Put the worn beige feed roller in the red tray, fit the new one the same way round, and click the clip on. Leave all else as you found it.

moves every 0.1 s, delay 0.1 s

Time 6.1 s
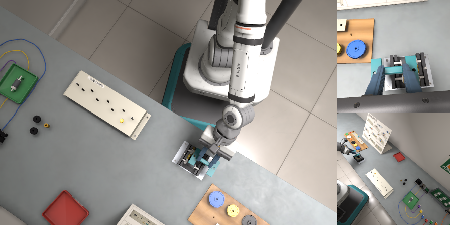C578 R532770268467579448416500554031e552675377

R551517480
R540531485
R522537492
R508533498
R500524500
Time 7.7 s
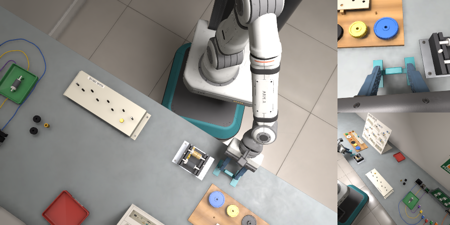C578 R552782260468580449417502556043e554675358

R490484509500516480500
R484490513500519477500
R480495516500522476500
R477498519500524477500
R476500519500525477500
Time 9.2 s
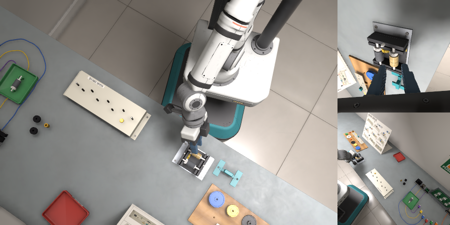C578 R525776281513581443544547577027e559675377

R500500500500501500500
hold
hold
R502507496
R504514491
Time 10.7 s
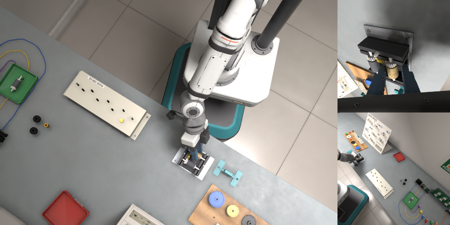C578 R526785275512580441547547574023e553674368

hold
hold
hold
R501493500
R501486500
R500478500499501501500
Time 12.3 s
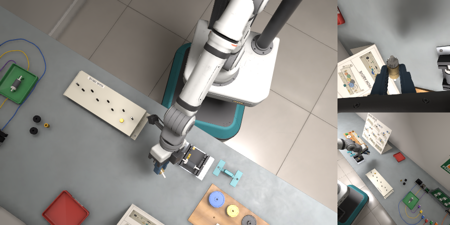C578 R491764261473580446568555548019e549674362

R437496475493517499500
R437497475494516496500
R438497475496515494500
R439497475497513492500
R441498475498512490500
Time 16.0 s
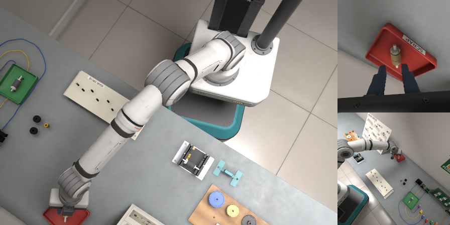C578 R416777230465584459593535492027e501704316

R475484557498509503500
R473487560498510504500
R472490561498511506500
R472490561497511508500
R472491562497511508500
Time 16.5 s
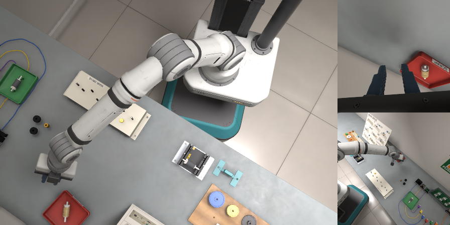C578 R404769257453580462588541477027e503695330

R472491562498511507500
R473493562499511505500
R473494562500511503500
R473495563501510499500
R475497563502509495500
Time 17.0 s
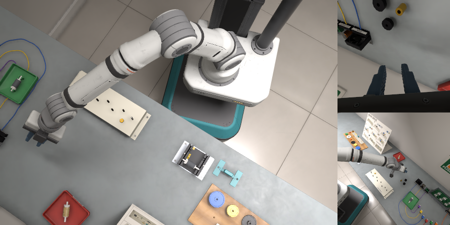C578 R390765289438573470577549459027e504690343

R476498563503509491500
R476499563502508488500
R477500562500505486500
R478502561498503484500
R478503558496501485500
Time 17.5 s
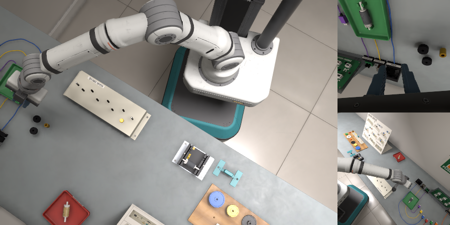C578 R377764321448583480578537450027e495693353

R477507554494499487500
R479516541493496489500
R482525525493495491500
R488526509495496495500
R493520500
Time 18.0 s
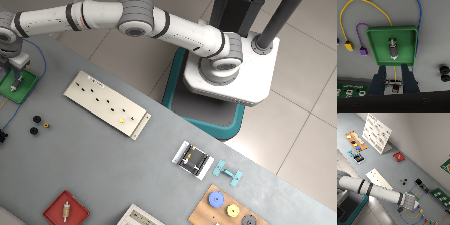C578 R367770344469590470586513451027e477708364

R498510497500500500500
hold
hold
hold
R500510497
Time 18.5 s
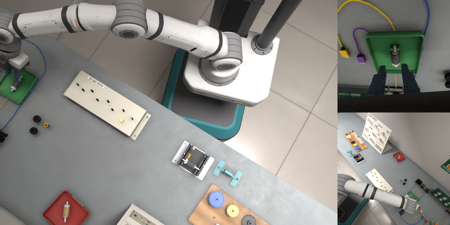C578 R365775344471590468587511451027e473712365

R499520494
R497525492
R495522493500501500500
R495517494
R496513496
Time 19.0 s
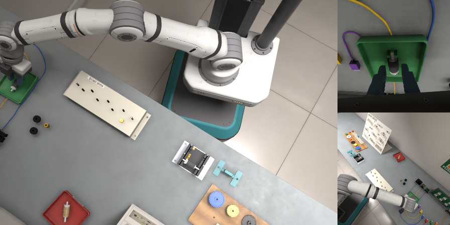C578 R364784342471590468587511451027e471715363

R498506498
hold
R500500500
R500500500500500500473
hold
hold
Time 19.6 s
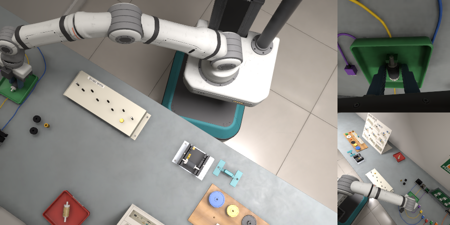C578 R363788340471590468586511451027e470716363

hold
hold
hold
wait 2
R500493500
R500486500
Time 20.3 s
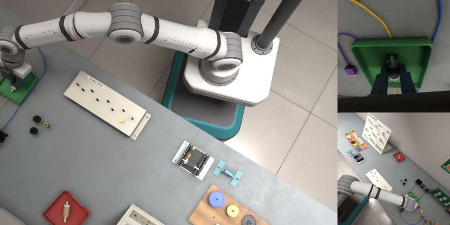C578 R363787340471590468586511451019e470716363

R499478500502498502500
R500475500505494505500
R508468497511489509500
R519464492516484511500
R534467485519480512500
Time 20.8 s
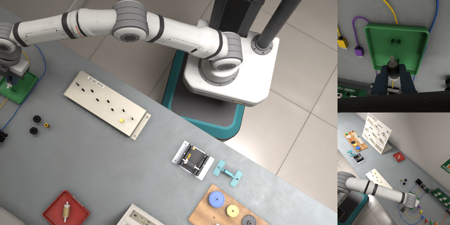C578 R364775340466590474590523462019e474711362

R545477481519477510500
R550484478518474510500
R550487476518473511500
R549488476516473511500
R549488476515472512500
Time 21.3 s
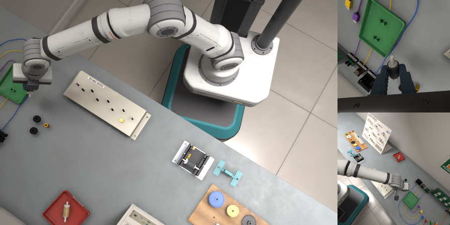C578 R388765329455588486587547514019e498690356

R547489477513471512500
R547489476513471512500
R546490476513471511500
R547491476513471511500
R548492477513471511500
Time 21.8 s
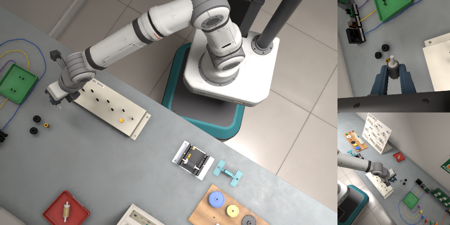C578 R412759317445581481555553564019e523679356

R548493477513471510500
R548495478513471509500
R548497478514470508500
R549498478515470507500
R549499478515470506500
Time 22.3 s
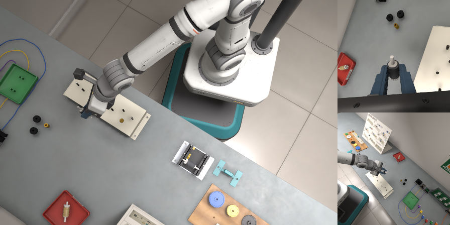C578 R437757306443577470504538592019e543675362

R549501479515470505500
R549502481516470505500
R547503482516470504500
R546503482516471503500
R545504483517471503500
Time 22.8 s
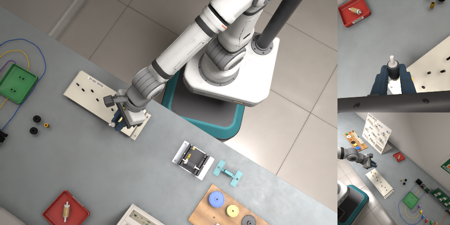C578 R462758296453581465452510587019e556674369

R545505484517471504500
R544506485517471504500
R543507486517471504500
R541507486518471505500
R540507487518471506500
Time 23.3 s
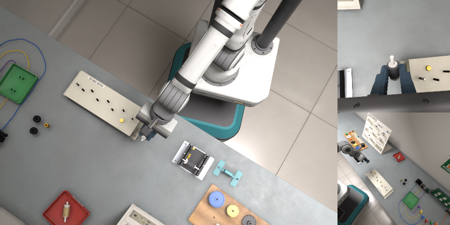C578 R485761289463588469416482551019e558675374

R540507487518472507500
R539506488517472508500
R537506488517472509500
R536506488517472510500
R535507488516473512500
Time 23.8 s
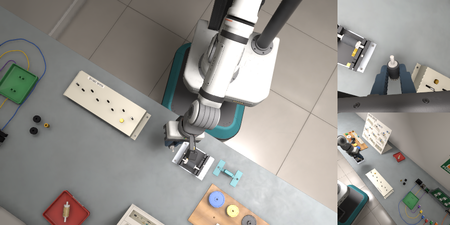C578 R504764283462590479408460495019e555675375

R535507488515473513500
R533509489516474514500
R531512489516474514500
R526519491518476514500
R519524494518479514500
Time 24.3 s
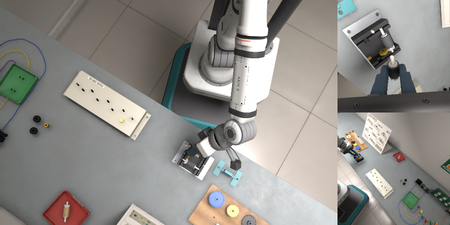C578 R521769277449584483435449443019e552674368

R510524497513486510500
R503520499506493504500
R500511501502498501500
hold
hold
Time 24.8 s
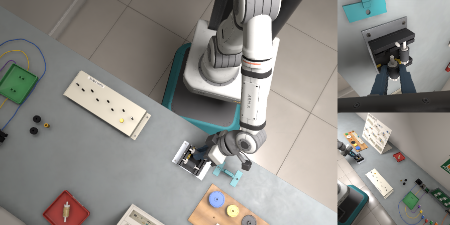C578 R525778276441580487452453426019e553675356

hold
R499504500
R498509500
R498511500
R499510500
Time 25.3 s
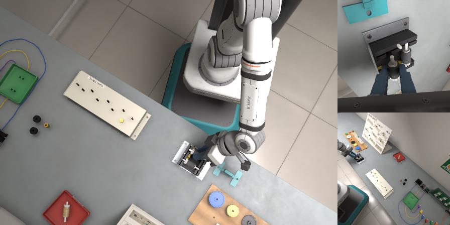C578 R524781276441580487452453426019e553675355

R500509500500499500500
R500508500
R500505500
hold
hold
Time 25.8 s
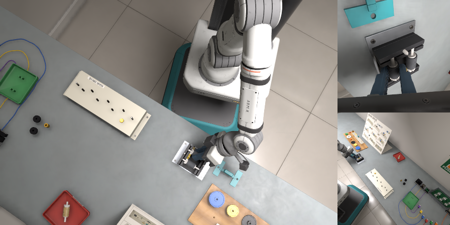C578 R524784276441580487453453425019e553675351

R500501500500500500510
R500501500500500500508
hold
hold
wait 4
R501493503
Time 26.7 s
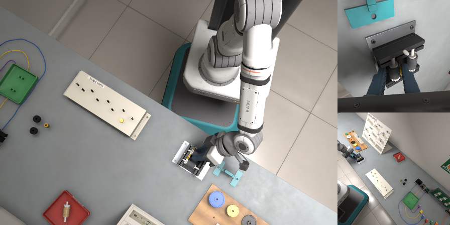C578 R524784276441580487453453425027e553675351

R503486505499501500519
R504482505494505498500
R504482503488509496500
R505483499481513493500
R509485497477517490500
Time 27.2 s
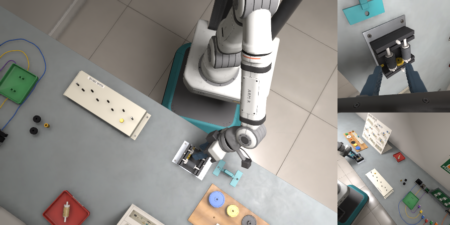C578 R526777278443580483445447436045e553674359

R515491493477518488500
R520496491477518486500
R523500490478519485500
R524502491479520484500
R525504490481520484500
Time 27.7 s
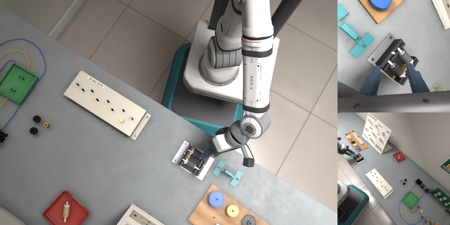C578 R535774274454582466418446482046e551674369

R525504490481521484500
R525504491482522484500
R525504491482522484500
R525505491482522483500
R524505491483521483500
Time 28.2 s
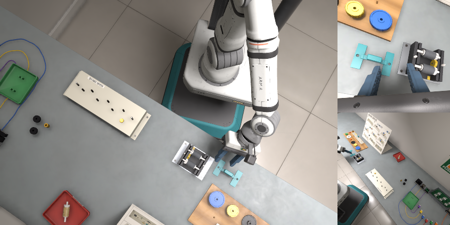C578 R548776269462581455408473530046e552674367

R520504492486518485500
R515503494490513487500
R508501497494507492500
R503500499
hold
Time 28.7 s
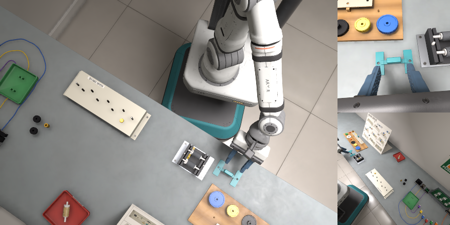C578 R555778266467579448416500554046e552674365

hold
R496508496
R493515491
R492519488
R493517489
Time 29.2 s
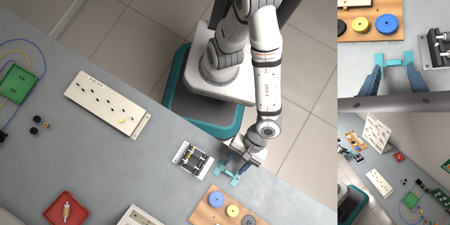C578 R554782263467579448416500554046e553674361

R494513492
R496510494
R498505497
hold
hold
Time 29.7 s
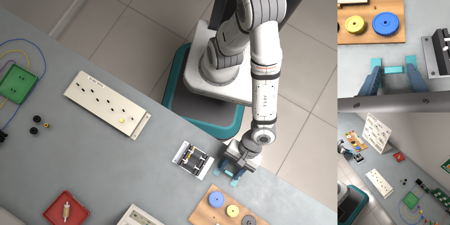C578 R552787260467579448415500553046e555675353

R500500500500500500460
R500500500500500500460
R500500500500500500460
R500500500500500500467
hold
hold
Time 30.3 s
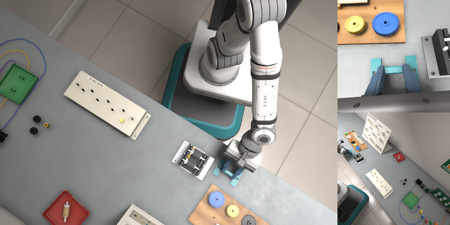C578 R552787260467579448416500553031e555675353

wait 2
R500490500
R499478500
R494464503
R486458507
R469468517
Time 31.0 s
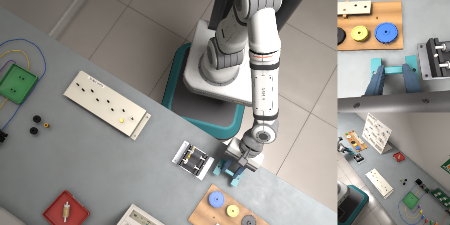C578 R550777261467579448415500553031e553674360

R453485525
R448498527
R453503525
R465505519
R477505513
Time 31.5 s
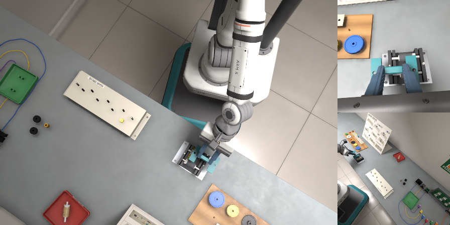C578 R528772272468579448415500553031e552675379

R489504506
hold
hold
hold
R497504495
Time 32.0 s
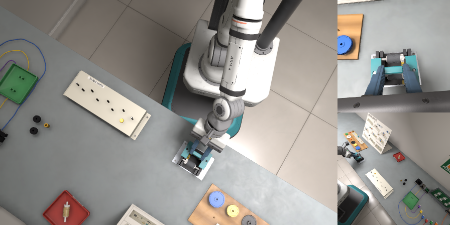C578 R524773275467579448415500553031e554675381

R494507490
R494510490501500499500
R496510495
R498511499
R500512500
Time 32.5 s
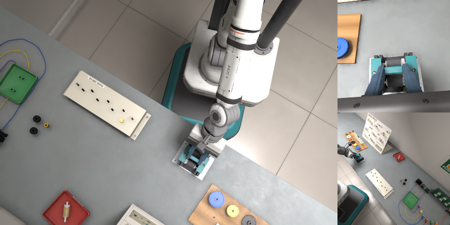C578 R522777271468580449416500554031e553675374

R501511500
R501512500
R501513500
R500511500
R500506500
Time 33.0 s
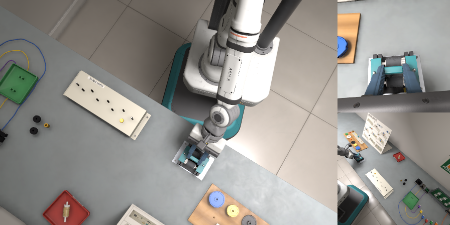C578 R522779271467578447416500554031e553674372

R500501500
R500500500
R500499500
hold
hold
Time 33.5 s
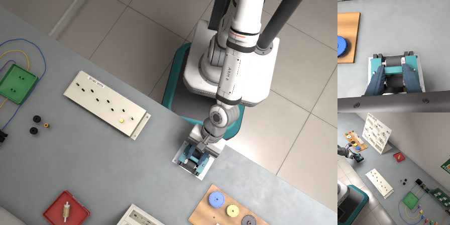C578 R522779271467579449416500554031e553675373

R500500500500500500500
hold
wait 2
R500500500500500500515
hold
hold
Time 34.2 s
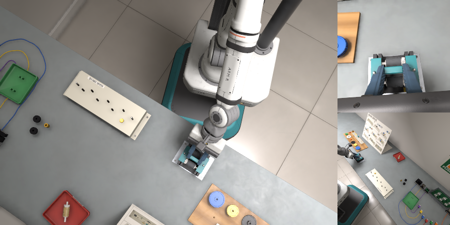C578 R522779271467579449416500554031e553674372

hold
hold
hold
R500499500500500500529
R500493500
